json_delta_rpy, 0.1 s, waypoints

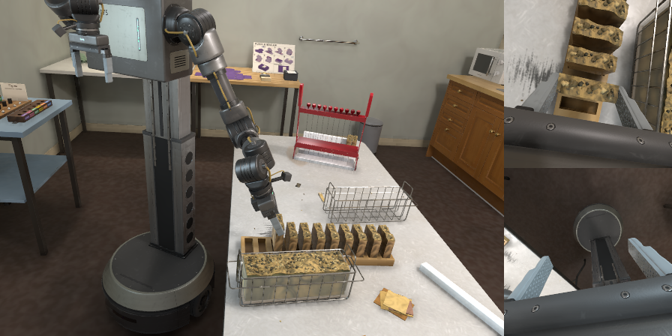R 313 45 494, 0 0 -100, 0 -100 0, 110. L 246 668 120, -21 42 -88, 89 45 0, 78. Base. Camera 1118 913 750, -83 -33 -44, -40 91 7

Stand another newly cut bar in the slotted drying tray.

{"right": {"position": {"x": 0.3, "y": -0.8, "z": 0.4}, "rotation": {"roll": 0.1, "pitch": 0.0, "yaw": 0.0}}, "left": {"position": {"x": -0.8, "y": -0.5, "z": -10.1}, "rotation": {"roll": 0.1, "pitch": 0.0, "yaw": 0.0}, "grip": 0.60}, "base": {"forward": 0.1, "left": 0.0, "turn_left": 0.0}}
